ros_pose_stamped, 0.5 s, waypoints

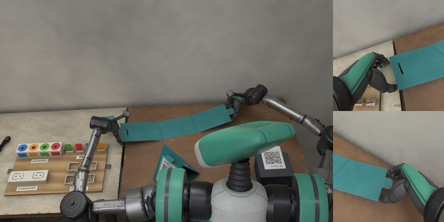R 674 7 29, -7 28 -96, 97 23 -1, 70, tips 15 4 124, 21 90 126, 4 90 125, -12 90 122, -28 91 108. L 523 483 27, 9 -21 -97, -93 -38 0, 71, tips 15 -4 124, 21 -90 125, 4 -90 125, -12 -90 122, -27 -91 108. Base. Camera -584 77 1247, 71 12 -69, 11 -99 -7
right_pose: {position: {x: 0.6740, y: 0.0067, z: 0.0289}, orientation: {x: -0.615, y: -0.774, z: -0.089, w: 0.119}}
right_gripper: {position: 0.0705}
right_thumb: {thumb_x: 0.0152, thumb_y: 0.0045, thumb_z: 0.1243}
right_index: {index_x: 0.0210, index_y: 0.0899, index_z: 0.1256}
right_middle: {middle_x: 0.0041, middle_y: 0.0900, middle_z: 0.1253}
right_ring: {ring_x: -0.0124, ring_y: 0.0905, ring_z: 0.1217}
right_little: {little_x: -0.0276, little_y: 0.0914, little_z: 0.1085}
left_pose: {position: {x: 0.5228, y: 0.4834, z: 0.0272}, orientation: {x: 0.825, y: -0.554, z: 0.097, w: 0.065}}
left_gripper: {position: 0.0709}
left_thumb: {thumb_x: 0.0150, thumb_y: -0.0039, thumb_z: 0.1242}
left_index: {index_x: 0.0210, index_y: -0.0896, index_z: 0.1255}
left_middle: {middle_x: 0.0041, middle_y: -0.0899, middle_z: 0.1254}
left_ring: {ring_x: -0.0125, ring_y: -0.0903, ring_z: 0.1217}
left_little: {little_x: -0.0275, little_y: -0.0915, little_z: 0.1084}
base: {forward: 0.0000, left: 0.0000, turn_left: 0.000}

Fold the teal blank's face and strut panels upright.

right_pose: {position: {x: 0.6719, y: 0.0266, z: 0.0689}, orientation: {x: -0.616, y: -0.774, z: -0.085, w: 0.117}}
right_gripper: {position: 0.0708}
right_thumb: {thumb_x: 0.0152, thumb_y: 0.0037, thumb_z: 0.1246}
right_index: {index_x: 0.0210, index_y: 0.0894, index_z: 0.1260}
right_middle: {middle_x: 0.0040, middle_y: 0.0915, middle_z: 0.1253}
right_ring: {ring_x: -0.0125, ring_y: 0.0915, ring_z: 0.1217}
right_little: {little_x: -0.0276, little_y: 0.0914, little_z: 0.1086}
left_pose: {position: {x: 0.5249, y: 0.4635, z: 0.0772}, orientation: {x: 0.824, y: -0.554, z: 0.096, w: 0.063}}
left_gripper: {position: 0.0711}
left_thumb: {thumb_x: 0.0150, thumb_y: -0.0043, thumb_z: 0.1245}
left_index: {index_x: 0.0210, index_y: -0.0890, index_z: 0.1255}
left_middle: {middle_x: 0.0041, middle_y: -0.0894, middle_z: 0.1254}
left_ring: {ring_x: -0.0124, ring_y: -0.0900, ring_z: 0.1217}
left_little: {little_x: -0.0276, little_y: -0.0918, little_z: 0.1083}
base: {forward: -0.0003, left: -0.0004, turn_left: 0.000}
